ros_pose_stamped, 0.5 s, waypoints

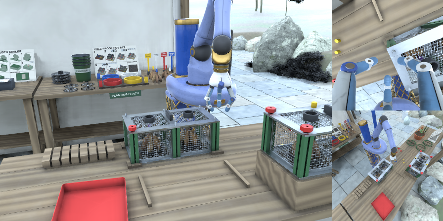R 478 -84 193, 0 -1 -100, -81 -59 1, 52, tips 0 -34 147, 29 17 147, -29 17 147. Base. Camera 1537 -595 584, -91 24 -33, 27 96 -3
pose: {position: {x: 0.4775, y: -0.0841, z: 0.1931}, orientation: {x: 0.892, y: -0.451, z: 0.000, w: 0.004}}
gripper: {position: 0.0518}
thumb: {thumb_x: 0.0000, thumb_y: -0.0342, thumb_z: 0.1469}
index: {index_x: 0.0291, index_y: 0.0171, index_z: 0.1469}
middle: {middle_x: -0.0291, middle_y: 0.0169, middle_z: 0.1467}
base: {forward: 0.0000, left: 0.0000, turn_left: 0.000}

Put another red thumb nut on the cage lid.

pose: {position: {x: 0.4579, y: 0.0323, z: 0.1635}, orientation: {x: 0.999, y: -0.034, z: -0.002, w: 0.002}}
gripper: {position: 0.0519}
thumb: {thumb_x: 0.0000, thumb_y: -0.0343, thumb_z: 0.1468}
index: {index_x: 0.0290, index_y: 0.0173, index_z: 0.1468}
middle: {middle_x: -0.0295, middle_y: 0.0166, middle_z: 0.1467}
